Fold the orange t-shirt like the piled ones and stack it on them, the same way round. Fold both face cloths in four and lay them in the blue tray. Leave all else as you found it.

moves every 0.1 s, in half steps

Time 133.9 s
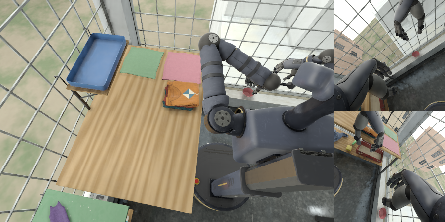C562 R664699409499600500414499551036t515521625i521572625m504572626r487572622l473575609e714704350 L620699389500600500481500402037t516479624i521428625m504427625r488427622l472426609e545631400

R498500501 B500500473
L498500501 B500500483
R496500501 B500500492
B506500499
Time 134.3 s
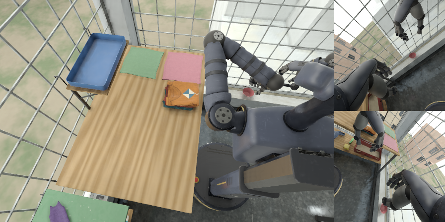C562 R669699407499600500416500555036t515521625i521572625m504572626r487572622l473575609e717704344 L624699389500600500477500403037t516479624i521428625m504427625r488427622l472426609e551631404

B516500501
B528500500
B540500500
L500502506 B550500500
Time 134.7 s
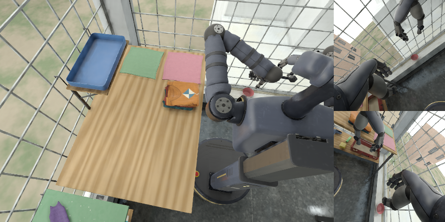C562 R671699420500600500416499555036t515521625i521572625m504572626r487572622l473575609e718704355 L626699402500600500477500403037t516479624i521428625m504427625r488427622l472426609e552631415

B557500500
B561500500
B564500500
B564500499
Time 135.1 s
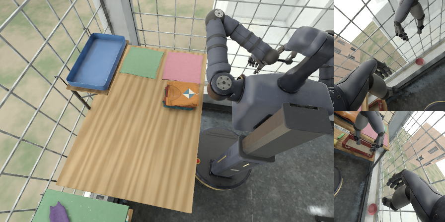C562 R675699447500600500416500555036t515521625i521572625m504572626r487572622l473575609e723704381 L631699429500600500477500403037t516479624i521428625m504427625r488427622l472426609e556631440

B561500499
B555500499
B548500500
R499496496 B538500500
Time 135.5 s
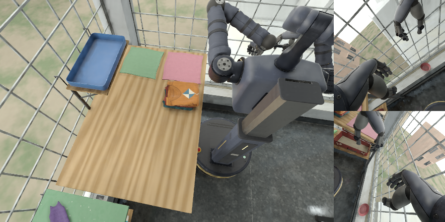C562 R679700470500600500416500555036t515521625i521572625m504572626r487572622l473575609e727704404 L635699452500600500477500403037t516479624i521428625m504427625r488427622l472426609e561631465

B527500500
B515500500
B504500502
B499500509
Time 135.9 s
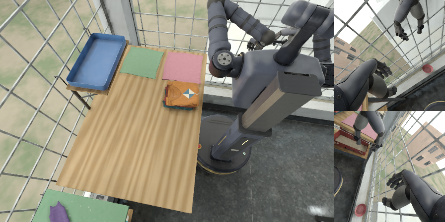C562 R680699475500600500416500555036t515521625i521572625m504572626r487572622l473575609e728704412 L635699457500600500477500403037t516479624i521428625m504427625r488427622l472426609e562631472

B499500519
B500500529
B500500538
R497500503 L498500501 B500500547
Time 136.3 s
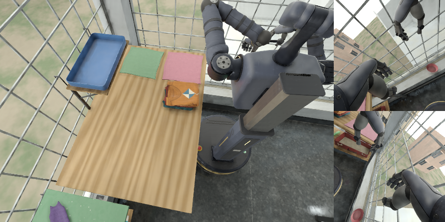C562 R669699481500600500411500547036t515521625i521572625m504572626r487572622l473575609e724704421 L626699459500600500487500401037t516479624i521428625m504427625r488427622l472426609e554631467

B500500555
B500500561
R498500500 L498500500 B500500567
B500500572
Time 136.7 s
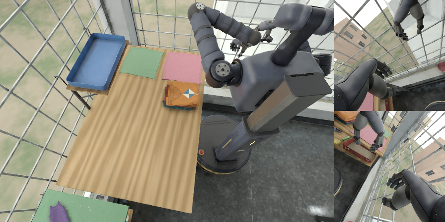C562 R646699489500600500404500529036t515521625i521572625m504572626r487572622l473575609e712704440 L608699459500600500506500400037t516479624i521428625m504427625r488427622l472426609e536631454

B500500576
B500500579
B500500581
B500500581
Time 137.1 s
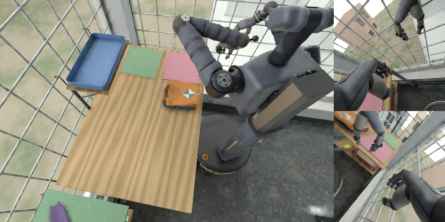C562 R616699492500600500400500505036t515521625i521572625m504572626r487572622l473575609e692704460 L586699454500600500529500404037t516479624i521428625m504427625r488427622l472426609e517631433

B500500580
B500500578
B500500574
B500500569
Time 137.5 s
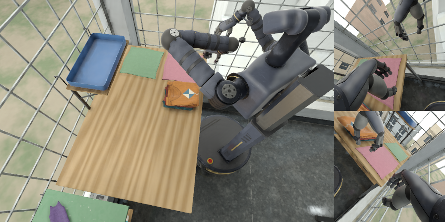C562 R587699489500600500402500482036t515521625i521572625m504572626r487572622l473575609e668704476 L567699445500600500551500414037t516479624i521428625m504427625r488427622l472426609e505631408

B500500564
B500500557
B500500549
B500500541
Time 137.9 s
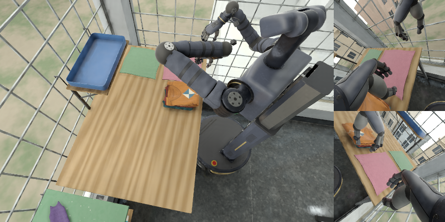C562 R567699482500600500406500466036t515521625i521572625m504572626r487572622l473575609e648704483 L555699436500600500564500423037t516479624i521428625m504427625r488427622l472426609e499631388

R502500500 B500500533
B500500523
R502500500 L501500502 B500500513
R504500501
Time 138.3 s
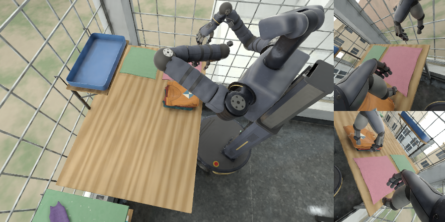C562 R560699479500600500408500460036t515521625i521572625m504572626r487572622l473575609e639704485 L550699432500600500569500427037t516479624i521428625m504427625r488427622l472426609e498631379

hold
hold
hold
hold
R498508501t500499500i500501500m500501500r500501500l500501500e506498501 L499508498i500499500m500499500r500499500l500499500
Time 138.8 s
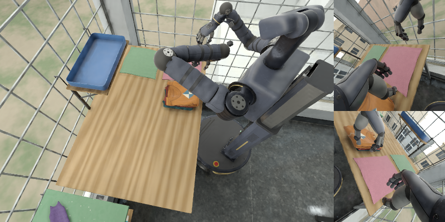C562 R560699479500600500408500460036t515521625i521572625m504572626r487572622l473575609e639704485 L551699432500600500569500427037t516479624i521428625m504427625r488427622l472426609e498631379

R495516503e511494505 L497516495
R491520502500498500500e517492506 L495522495500498500500l500499500
R489524503e512496501 L493524494
R489528503 L493528494500498500500
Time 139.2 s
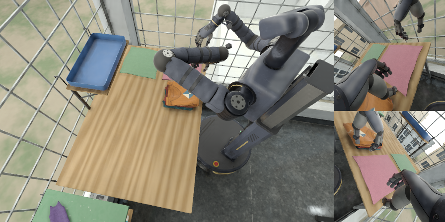C562 R559704480500600500409500460037t515521625i521573625m504573626r487573622l473576609e642703486 L550704431500600500569500428037t516479624i521427625m504427625r488426622l472425609e497633379

R489534503500498500500 L494532492
R491536504 L494536492500498500500
R491536504 L493536494
R491538502500498500500 L495538495
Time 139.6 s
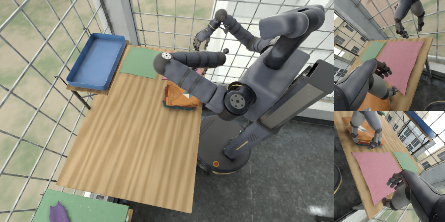C562 R556711481500600500409500459037t515521625i521573625m504573626r487573622l473576609e643705484 L548711430500600500570500429038t516479624i521427625m504427625r488426622l472425609e496638380

R493538502 L497538495
R498538501 L497540495
R500540500 L498540500e504522509
R500540500 L500540500e507520512
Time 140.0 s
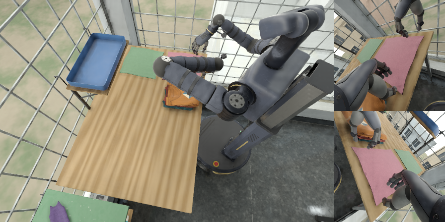C562 R556720481500600500409500458037t515521625i521573625m504573626r487573622l473576609e645708481 L548720429500600500570500429038t516479624i521427625m504427625r488426622l472425609e496644381

R500540500 L500538500
R500532500 L500532500
R500524498 L500524500
R500518500 L500518498
